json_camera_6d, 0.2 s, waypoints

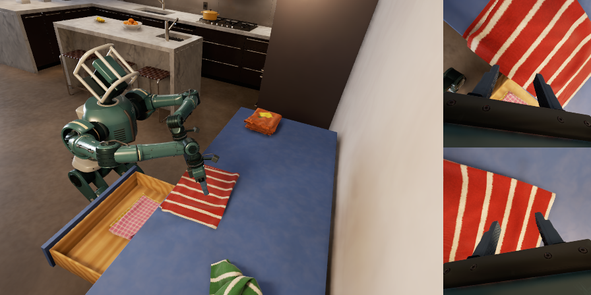R -72 175 1145, 25 86 45, 16 42 -89, 61. L -166 59 1303, 23 86 46, 17 43 -88, 60. Base. Camera 1761, 10 -81 -57
{"right": {"position": [-0.072, 0.175, 1.145], "rotation": [0.953, -0.300, 0.035, 0.165, 0.419, -0.893], "gripper": 0.061}, "left": {"position": [-0.166, 0.059, 1.303], "rotation": [0.958, -0.281, 0.052, 0.175, 0.431, -0.885], "gripper": 0.060}, "base": [0.000, 0.000, 0.000]}

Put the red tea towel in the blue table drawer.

{"right": {"position": [-0.048, 0.178, 1.162], "rotation": [0.967, -0.231, -0.106, 0.011, 0.455, -0.891], "gripper": 0.063}, "left": {"position": [-0.170, 0.076, 1.294], "rotation": [0.973, -0.216, -0.079, 0.031, 0.464, -0.885], "gripper": 0.062}, "base": [0.000, 0.000, 0.000]}
